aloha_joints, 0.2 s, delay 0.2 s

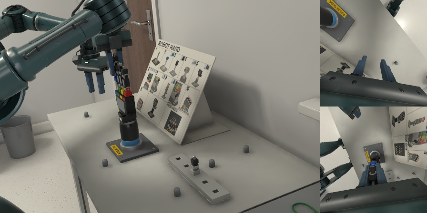R joints 114 18 -102 88 -67 87 -13, 459 -34 256, 1 0 -100, 99 -17 1, 16. L joints 105 37 -108 101 -80 79 -98, 461 151 153, 0 0 -100, -35 94 0, 40. Torso joints 316. Base. Camera -57 -1090 567, 50 79 -36, 82 -56 -10
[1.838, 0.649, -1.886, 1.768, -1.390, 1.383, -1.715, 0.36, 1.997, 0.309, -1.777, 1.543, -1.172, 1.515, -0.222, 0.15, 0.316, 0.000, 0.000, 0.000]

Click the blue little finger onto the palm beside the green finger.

[1.838, 0.649, -1.886, 1.768, -1.390, 1.383, -1.715, 0.36, 1.973, 0.309, -1.817, 1.569, -1.195, 1.459, -0.219, 0.08, 0.316, 0.000, 0.000, 0.000]
